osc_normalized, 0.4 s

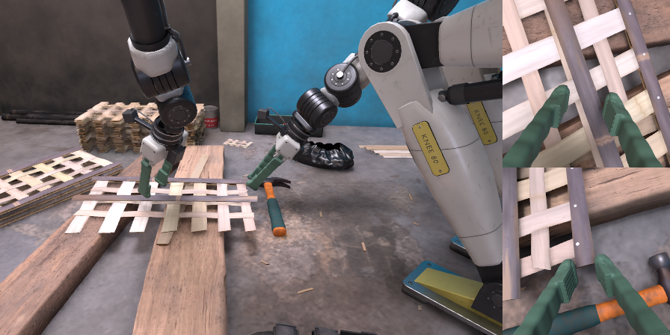R 542 164 75, 42 41 -81, 72 -70 2, 21. L 627 407 110, 46 6 -89, 32 -94 10, 40. Camera -146 745 535, 70 -58 -42, -64 -77 0

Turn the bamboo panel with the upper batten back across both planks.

[0.000, -0.001, 0.000, 0.000, 0.000, 0.000, 1.00, -0.007, 0.047, -0.003, 0.022, -0.135, -0.439, 0.36]
